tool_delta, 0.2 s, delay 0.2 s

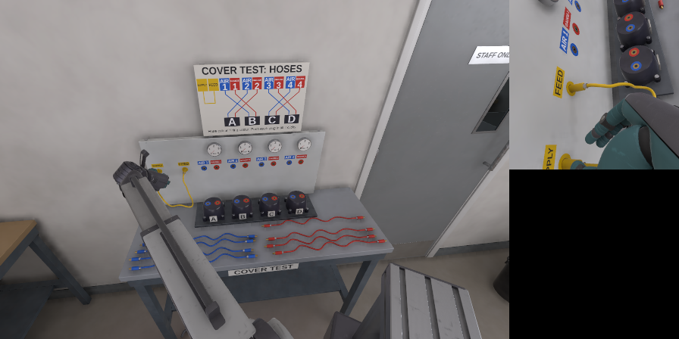R -429 603 817, -41 39 83, 77 63 9, 28, tips 22 27 122, 21 68 123, 4 74 123, -13 74 119, -28 76 107. Base. Head -64 35. Camera 1696, 0 58 82, 100 0 0

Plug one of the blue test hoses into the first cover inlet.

R510499479501488500501t500500500i500500500m500500500r500499500l500500500 B500500500
